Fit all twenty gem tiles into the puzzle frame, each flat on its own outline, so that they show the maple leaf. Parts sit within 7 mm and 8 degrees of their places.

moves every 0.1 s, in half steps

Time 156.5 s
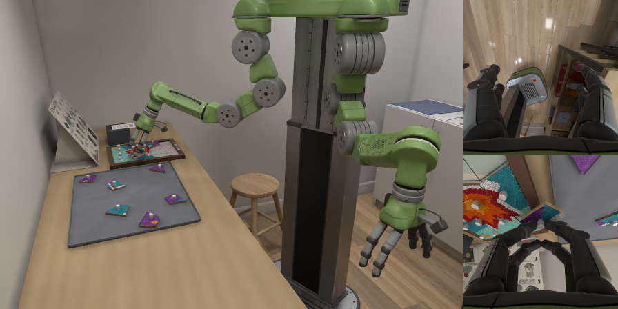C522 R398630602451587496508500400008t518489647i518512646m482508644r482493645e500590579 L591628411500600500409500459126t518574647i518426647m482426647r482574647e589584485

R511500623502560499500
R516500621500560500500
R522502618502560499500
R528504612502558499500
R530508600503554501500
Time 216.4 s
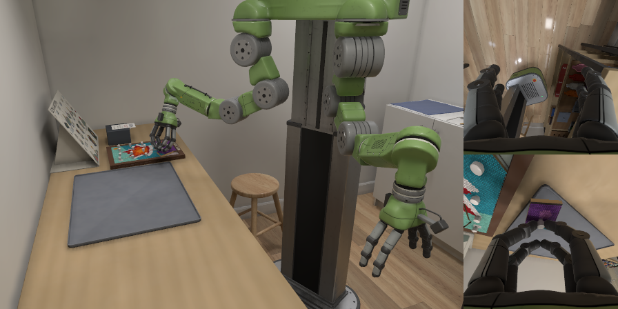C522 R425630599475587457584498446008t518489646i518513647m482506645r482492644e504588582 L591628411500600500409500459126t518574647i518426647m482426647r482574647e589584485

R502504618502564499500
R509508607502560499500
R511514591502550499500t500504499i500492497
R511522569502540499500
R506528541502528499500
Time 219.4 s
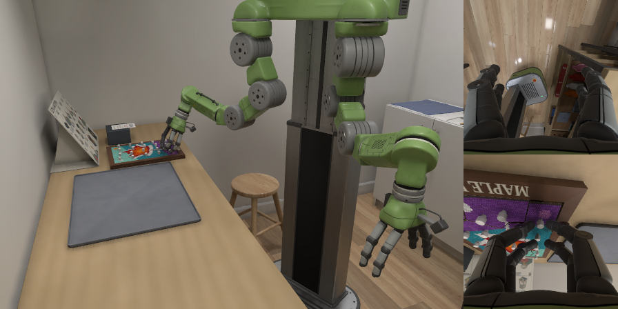C522 R427641623456587478547501412017t518484647i518516647m482514645r482486646e508594583 L591628411500600500409500459126t518574647i518426647m482426647r482574647e589584485

R501462502500502500500m500503501r500497501
R492446512500516500500
R484438524498532501500t500497500i500503500m500504501r500496501
R466434550498538501500t500492500i500508500m500509500r500491500
R451438571500538500500t500487500i500513500m500514500r500486500
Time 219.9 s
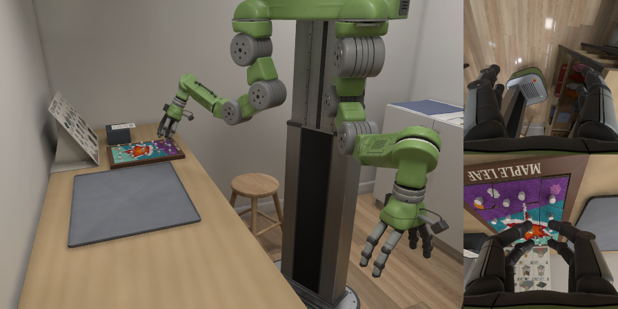C522 R423628629453587486530501405024t518480647i518520647m482519647r482481647e506590585 L591628410500600500409500459126t518574647i518426647m482426647r482574647e589584485

R439448589500534500500t500487500i500513500m500514500r500486500
R433458596500530500500
R432466603500528500500i500505500
R432470605501526502500
R435474606501524502500
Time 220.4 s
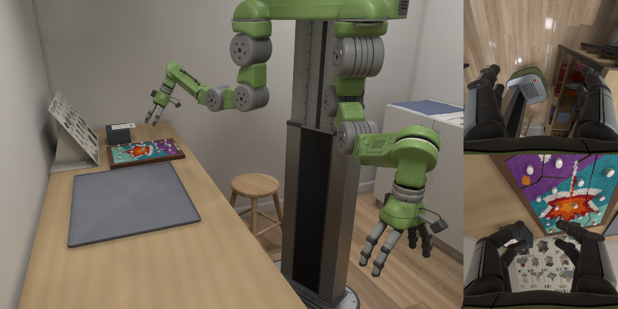C522 R406617654451587498504500400049t518467647i518532647m482533646r482467647e489581602 L590628411500600500409500459126t518574647i518426647m482426647r482574647e589584485

R435476606503522501500
R438478607503524501500
R441482610503526501500
R448486612503530501500
R456488610503534501500
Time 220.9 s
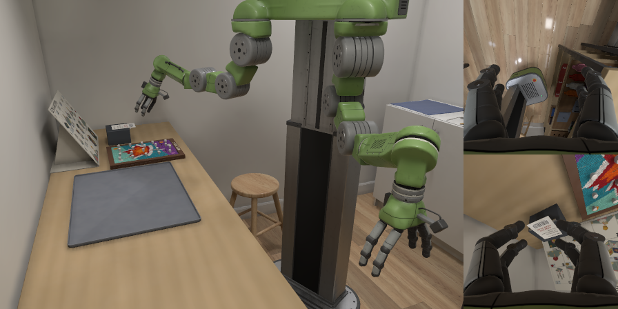C522 R388612686452587510479500402050t518467647i518533647m482533646r482467647e472565621 L590628411500600500409500459126t518574647i518426647m482426647r482574647e589584485

R487490600503544501500
R521492584503554503500
R558498541503552501500
R583500497503542501500e549570456
R596502465503534501500e561586438
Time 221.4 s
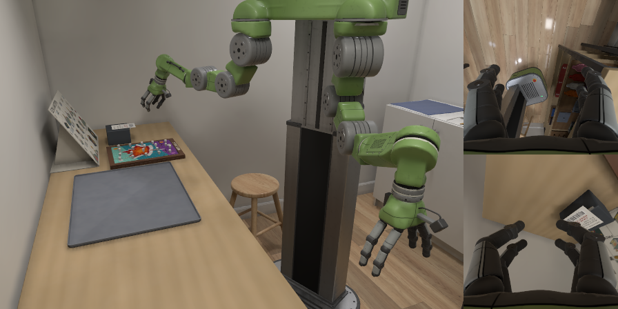C522 R399611698459587529442500419050t518467647i518533647m482533646r482467647e473564624 L591628411500600500409500459126t518574647i518426647m482426647r482574647e589584485

R604500447500530500500e567580430
R608500437500526500500e570566427
R607504435499522498500
R597504437499518498500
R583502445499514498500
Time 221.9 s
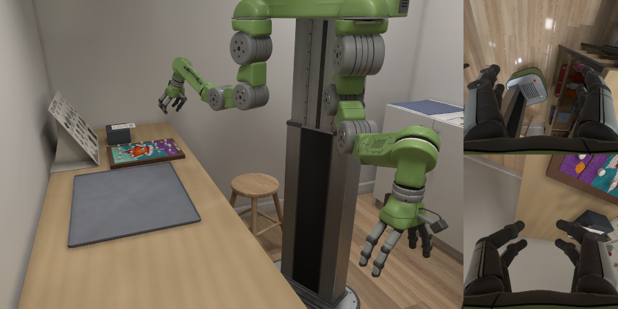C522 R425611683466586538426500433050t518467647i518533647m482533646r482467647e491581605 L591628411500600500409500459126t518574647i518426647m482426647r482574647e589584485

R566502454499512498500
R550502465497508499500
R535504475497504499500
R518502486
hold
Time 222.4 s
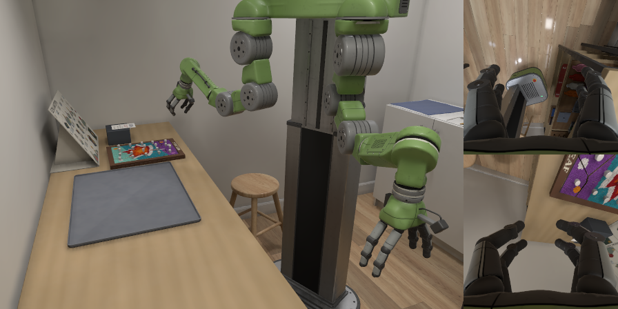C522 R434611676468586539423500437050t518467647i518533647m482533646r482467647e499584596 L591628411500600500409500459126t518574647i518426647m482426647r482574647e589584485

hold
hold
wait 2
R502502499
hold
hold
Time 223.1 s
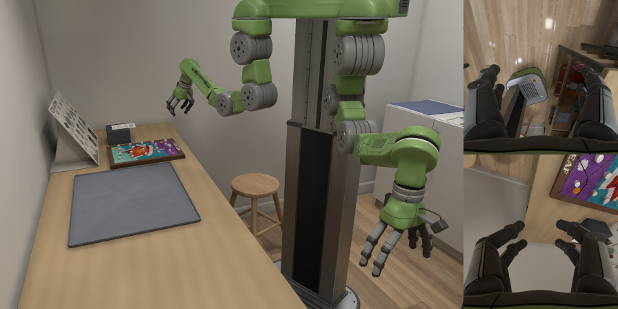C522 R434611676468587538423500436050t518467647i518533647m482533646r482467647e499584596 L591628411500600500409500459126t518574647i518426647m482426647r482574647e589584485

hold
hold
hold
hold
hold
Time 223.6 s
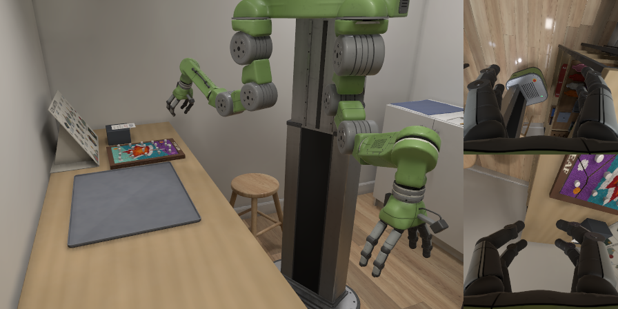C522 R434611676468587538423500436050t518467647i518533647m482533646r482467647e499584596 L591628411500600500409500459126t518574647i518426647m482426647r482574647e589584485

hold
hold
hold
hold
hold
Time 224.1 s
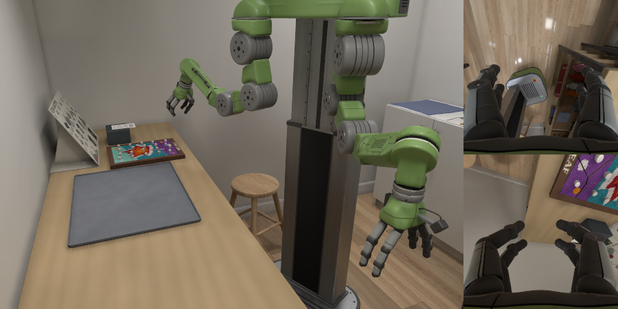C522 R434611676468587538423500436050t518467647i518533647m482533646r482467647e499584596 L591628411500600500409500459126t518574647i518426647m482426647r482574647e589584485

done
